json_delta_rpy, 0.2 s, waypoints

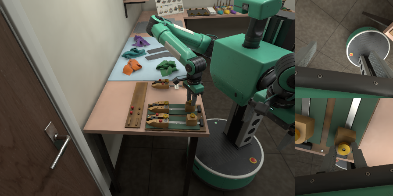R 394 26 895, 1 0 -100, -1 -100 0, 32. L 398 399 1058, 0 0 -100, 0 -100 0, 110. Base. Camera 828 599 1492, -25 -74 -63, -93 37 -7

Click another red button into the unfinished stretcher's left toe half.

{"right": {"position": {"x": 0.4, "y": 0.0, "z": 7.2}, "rotation": {"roll": 0.0, "pitch": 0.0, "yaw": 0.1}}, "left": {"position": {"x": 0.0, "y": -0.1, "z": -0.1}, "rotation": {"roll": 0.1, "pitch": -0.1, "yaw": 0.0}}, "base": {"forward": 0.0, "left": 0.1, "turn_left": 0.0}}
